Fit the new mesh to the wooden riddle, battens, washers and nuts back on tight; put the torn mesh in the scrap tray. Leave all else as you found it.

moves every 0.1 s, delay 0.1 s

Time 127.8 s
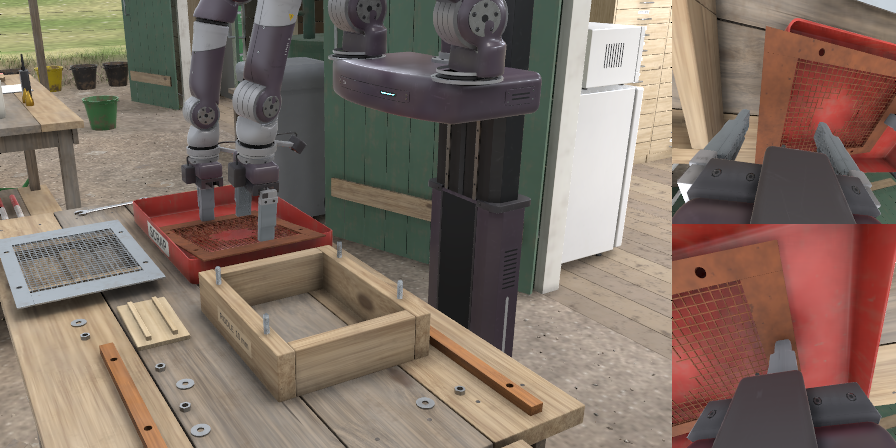C520 R431628615500600500452500588000e451504624 L464609553493599512452486587094e494487553

L503503501
L504507503
L505511505500499500500
L505514506
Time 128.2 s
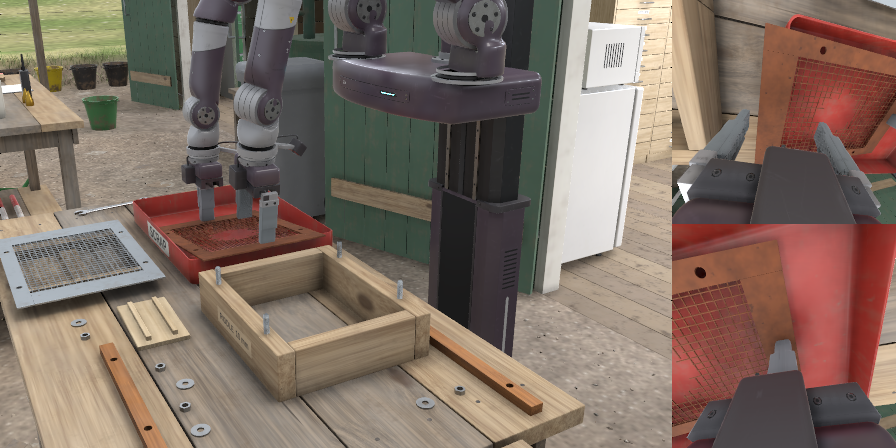C520 R431628615500600500452500588000e451504624 L465612554493599512452486587094e494489553

L503514504
L502513503
L500508503
L500504504
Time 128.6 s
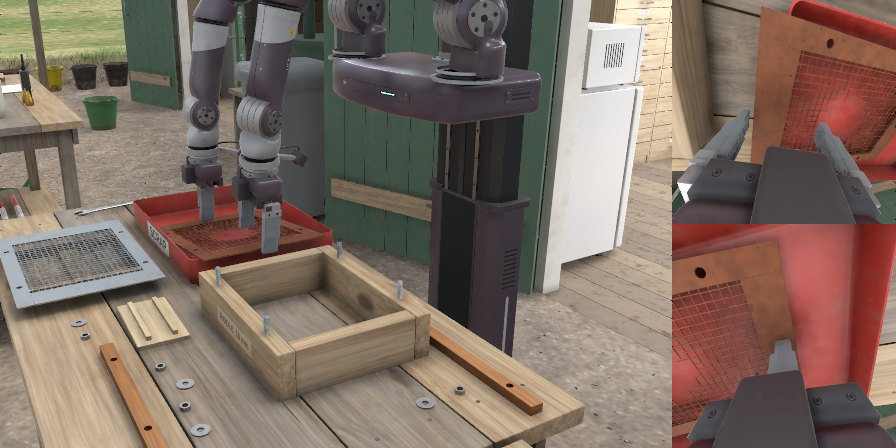C520 R431628615500600500452500588000e451504624 L465616556493599512452487586094e492493554

L500502505
L500501505
L500500504
L500500503501500501500
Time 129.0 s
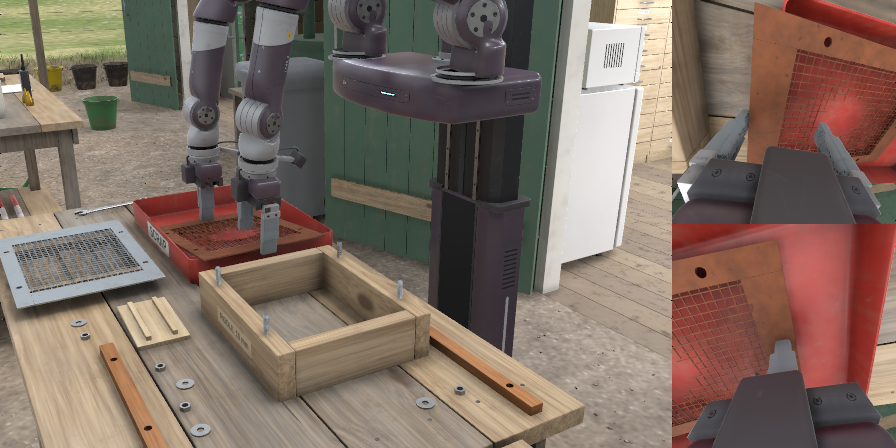C520 R430628615499600500452500588000e451503624 L464617557494599511451487586094e492494555

hold
hold
hold
L500498503
R502502500 L499496504
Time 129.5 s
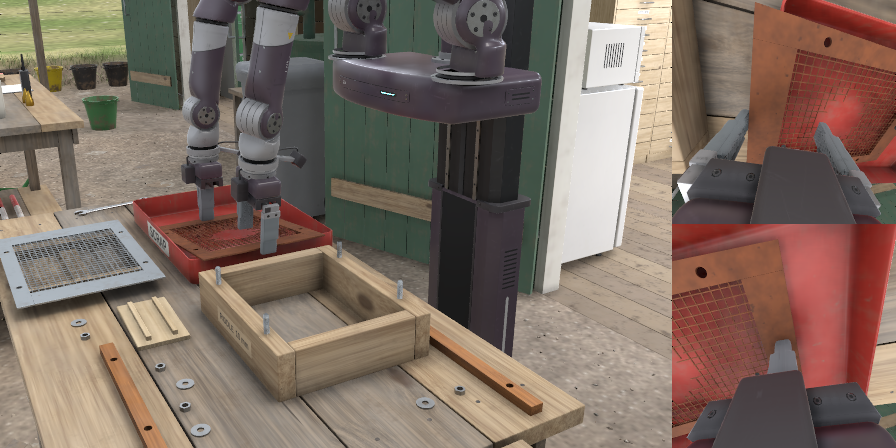C520 R430628615499600500452499588000e451503624 L464617557493599512451486586094e492494555

R501502502 L497493507
R499502505 L496493510
R498502509 L495494513
R497502512 L493496515
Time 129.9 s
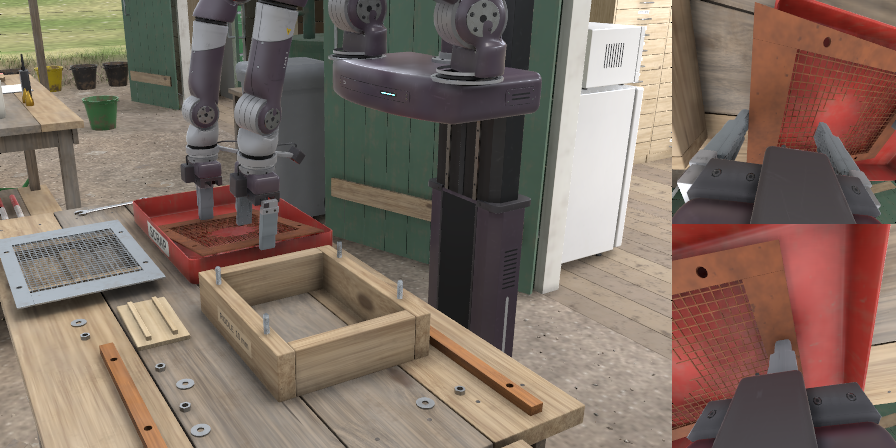C520 R430628617499600500452499588000e451503625 L463615559493599511451487586094e491492557

R496502513 L493498517
R496502514 L493499517
R496502513 L493502516
R497503512 L493504514
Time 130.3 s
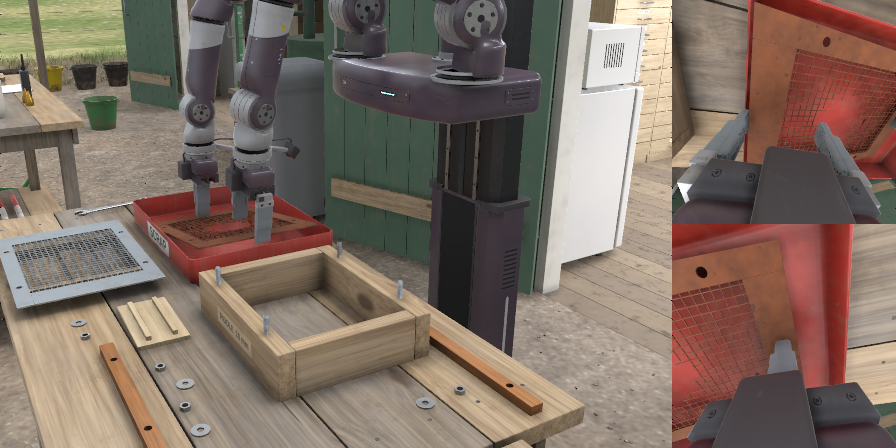C520 R427628622499600500452499588000e449503630 L461614565493599511451487586094e490492561

R497503510 L494508511
R498503508 L496512509
R500503505 L497514507
R501504503 L498514505
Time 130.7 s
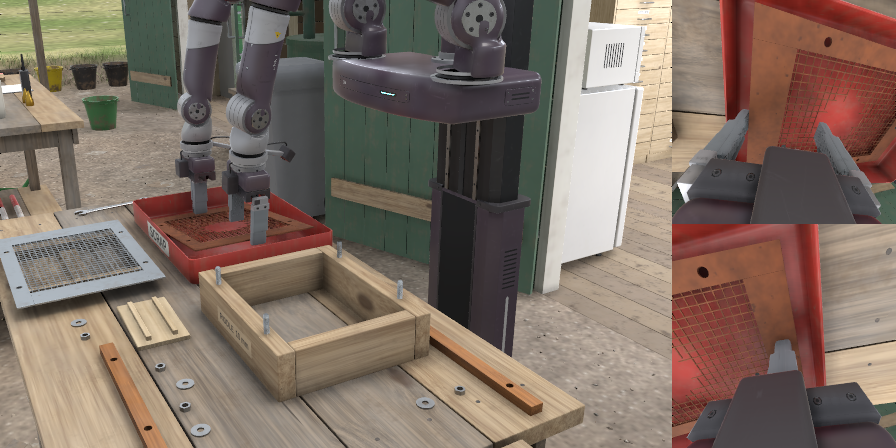C520 R424628627499600500452500587000e447504634 L458619570493599512451487586094e488498565

R502504502 L499514503
L500514502
R503504500 L500512501
L500508501
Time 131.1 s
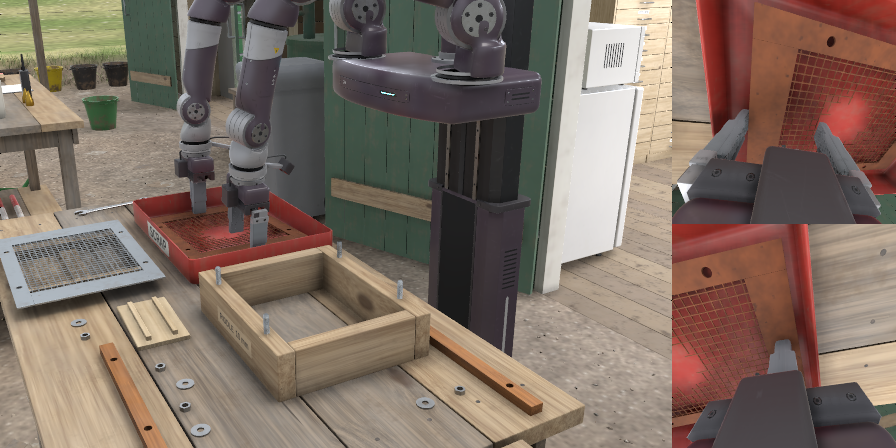C520 R424628628499600500452500587000e447504634 L458625570493599512451486586094e487502565

L500504501
L500502501
L501501500499500500500
L501502499498500499500
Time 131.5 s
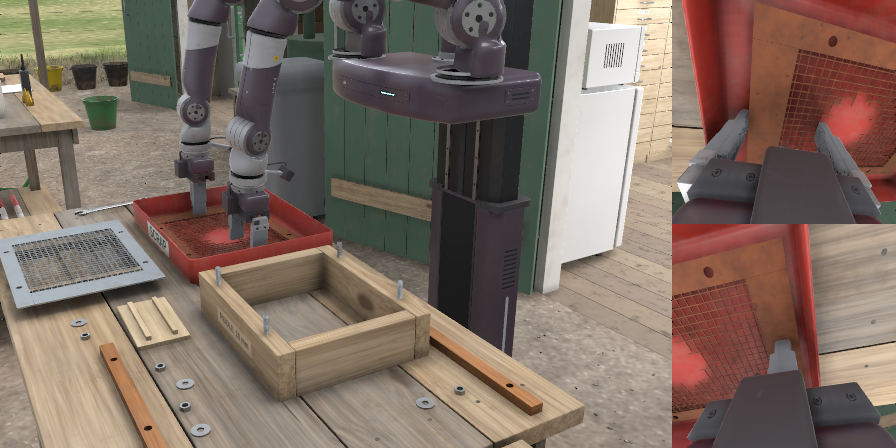C520 R424629628499600500452500587000e447504634 L458627570493599512451486586094e486505565

R502503499 L502503498497500499500
R500500499500500500510 L502500500500500500500
R501500500500500500505 L502499500502500501500
hold
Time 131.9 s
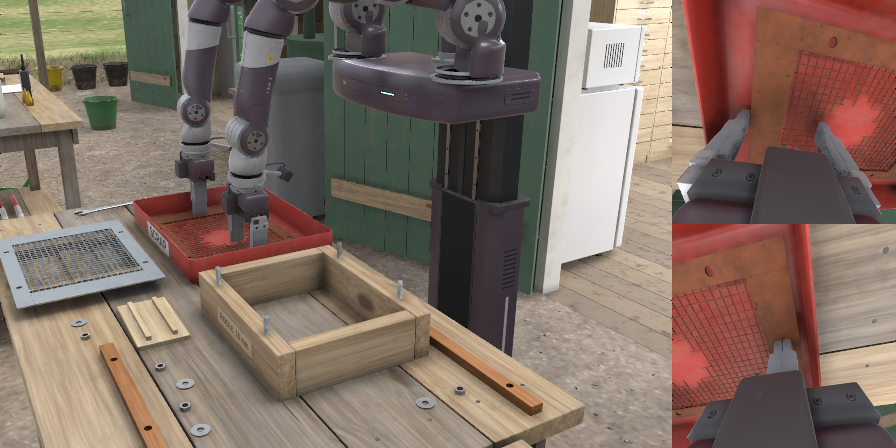C520 R424629628500600500452500587010e447504634 L458628570495599510451489586094e485505566

hold
L502500500
R501499500
R501494499 L503496500
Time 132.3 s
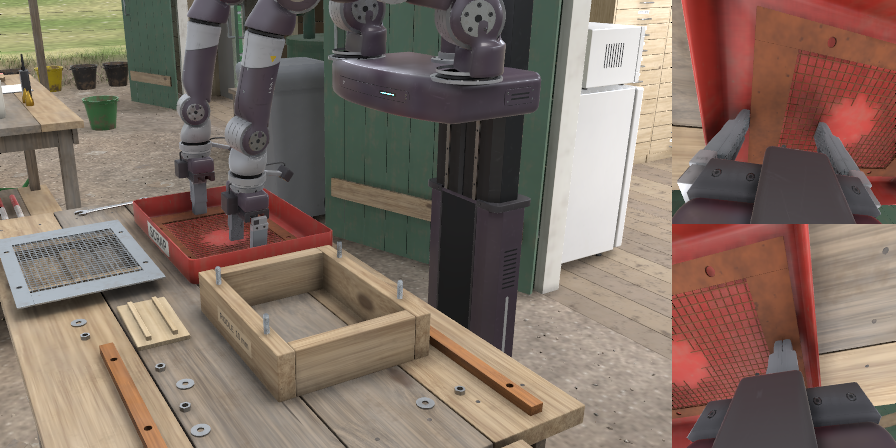C520 R424629628500600500452500588000e447504634 L458628570495599510451488586094e486505565

R501487499 L503489499
R502475499 L502478499
R501464499500500500512 L502469499
R496461494 L497465494
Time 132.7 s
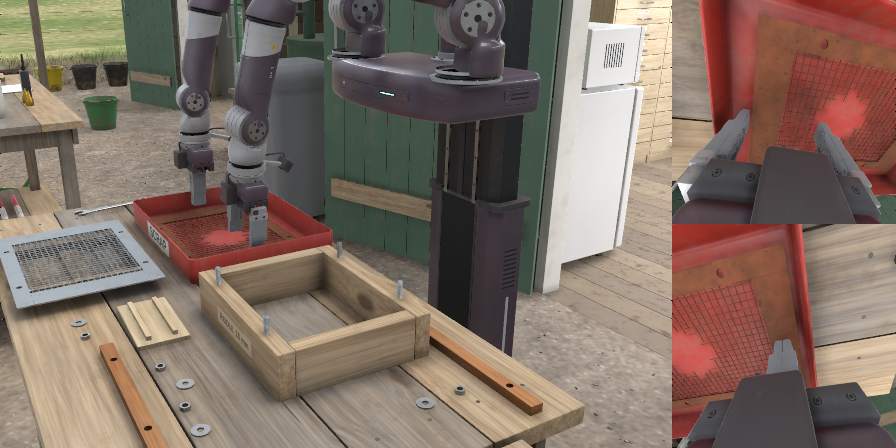C520 R424619628499600500452500588011e449496635 L458619570494599510451488586094e487497565

R488463488499499499525 L490467488
R478476479497499498500 L479479480
R468488470496500498529 L468490473501500500500
R462500464496500497500 L461499467
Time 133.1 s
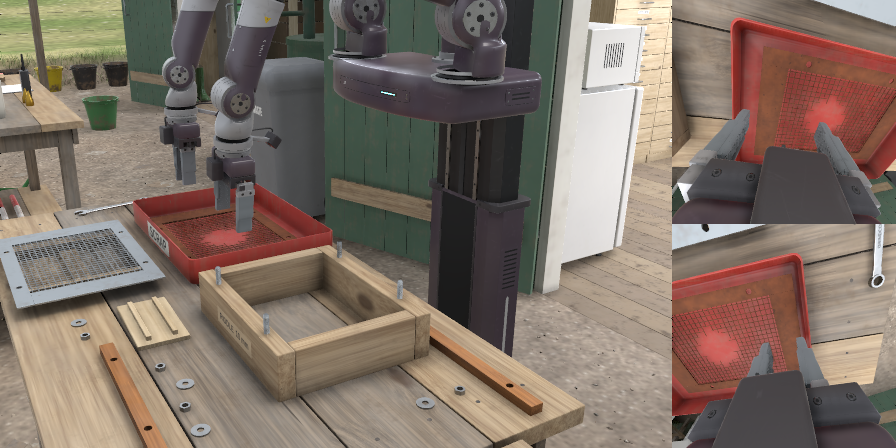C520 R417609622501600497451503587051e451489634 L451610564494599511451488586094e489491563

R458505461495499497522 L457504464501500501500
R461507464495499498500 L460506465
R466506468495499499508 L465505469
R475504476 L475503478500499502500
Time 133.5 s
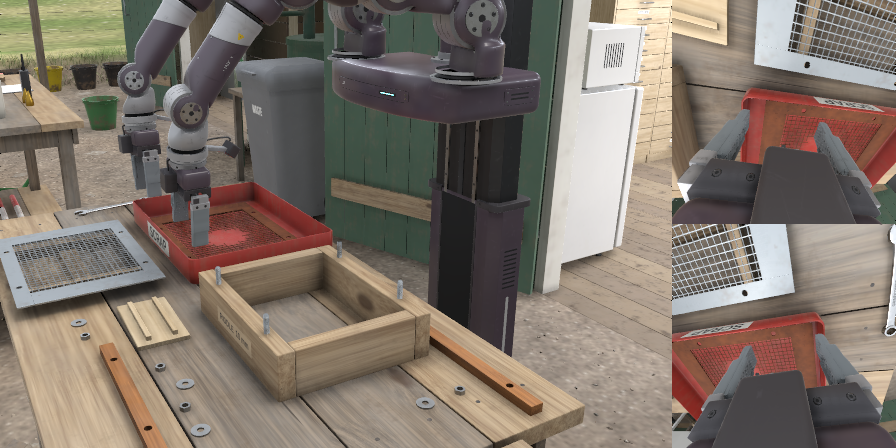C520 R398611605506599490450511586094e443505628 L431611548494599512451487586094e485506553

R485503484497500500500 L485502486
R493501492 L493501493
hold
hold
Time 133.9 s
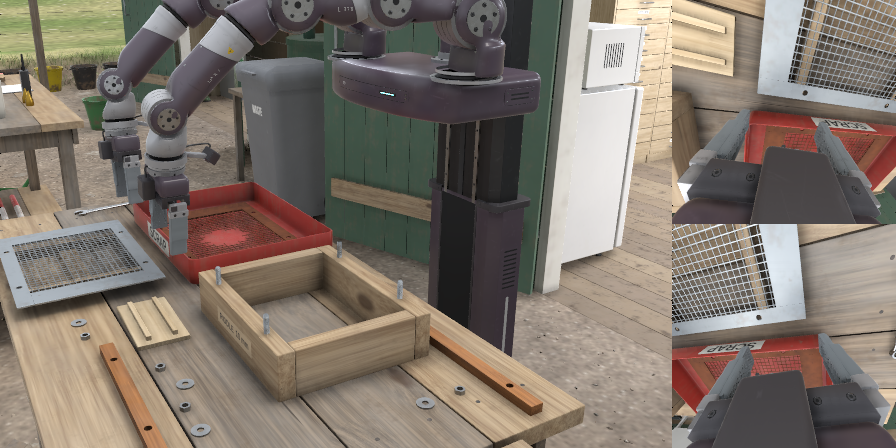C520 R394612601506599488450514586094e442511627 L427612544493599512450486586094e485512551

R502500500
hold
hold
L501500500
hold
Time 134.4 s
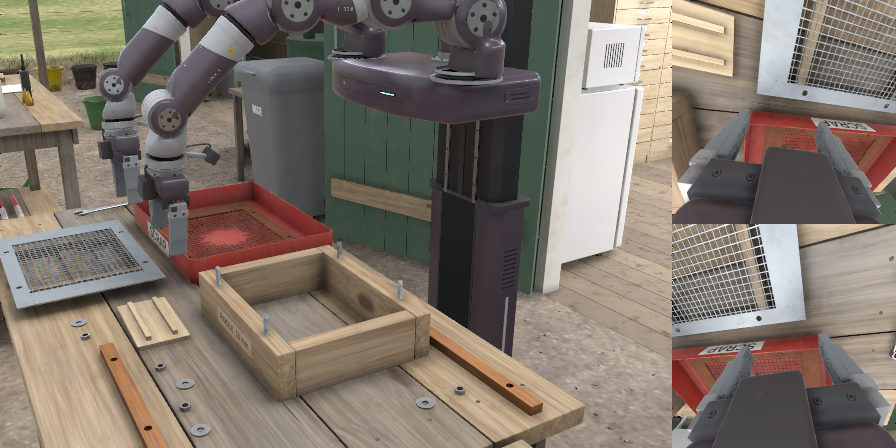C520 R394612601506599488450514586094e442511627 L426612545493599512450486586094e485512551

hold
L502499500
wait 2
B502500500
B510500500
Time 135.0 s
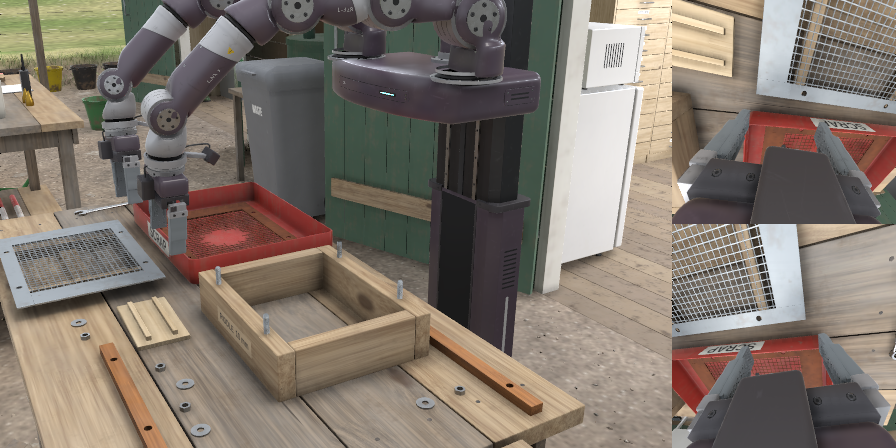C520 R394612601506599488450514586094e442511627 L426612545493599512450486586094e485512551

B523501500
B535501499
B544501499
B548502500
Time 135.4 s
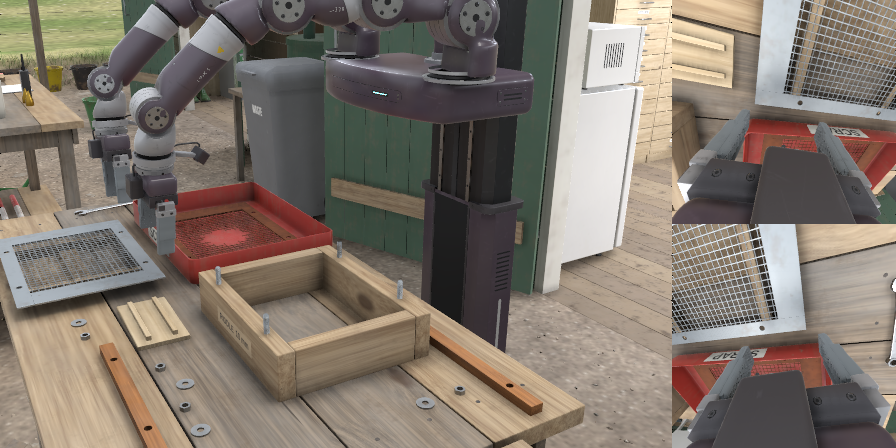C520 R387611597505599487451514586094e435512623 L420611541492599512451486586094e477513547

B550502500
B545502500
B538501500
B526501500
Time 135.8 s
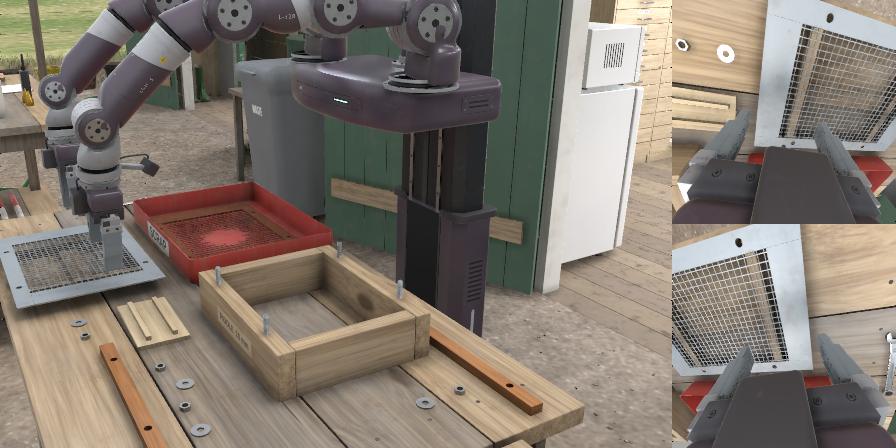C520 R368613585506599488451513586094e417512613 L401613529493599513451485586094e460513537

B512500500
hold
hold
L501499501500500500500
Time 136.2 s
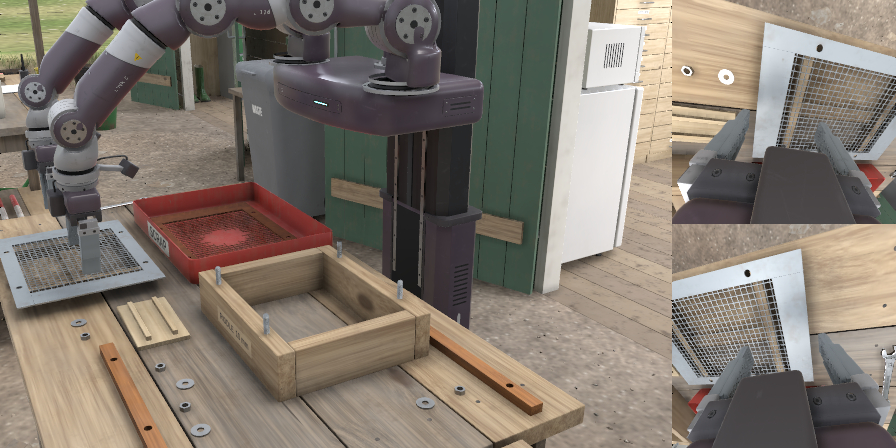C520 R363612582506599488451513586094e412510610 L396612526493599512451486586094e454510534

hold
hold
hold
R502499502500500500500
